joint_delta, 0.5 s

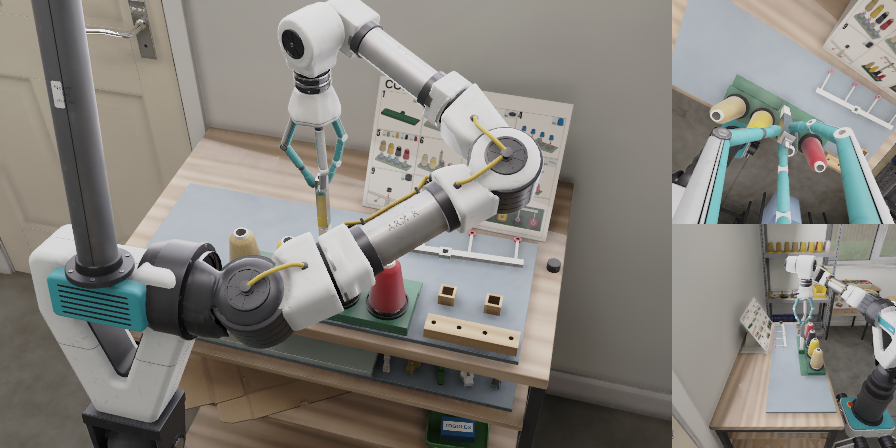R joints 126 54 -87 112 -68 105 -26, 444 -186 237, 0 0 -100, -5 -100 0, 15, tips 0 -11 197, 14 7 199, -14 6 199. Torso joints 198. Base. Camera -555 -522 1103, 70 22 -68, 26 -96 -4

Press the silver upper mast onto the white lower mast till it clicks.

R513495510484513519496508t500496500i503502500m497501500
